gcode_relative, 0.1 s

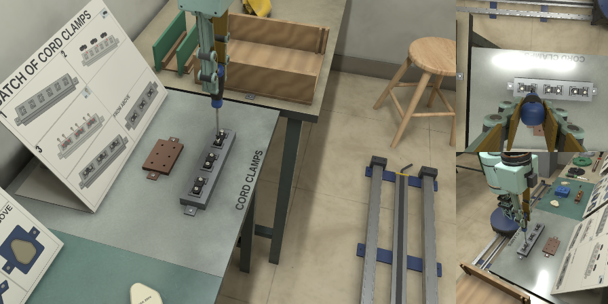R 631 -650 214, 0 0 -100, 7 100 0, 32. Camera 394 28 726, 21 -67 -71, -96 -29 0

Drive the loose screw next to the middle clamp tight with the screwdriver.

G91 G1 X-0.1 Y-1.5 Z0.0 A-0.2 B0.2 C-8.7 S0.0
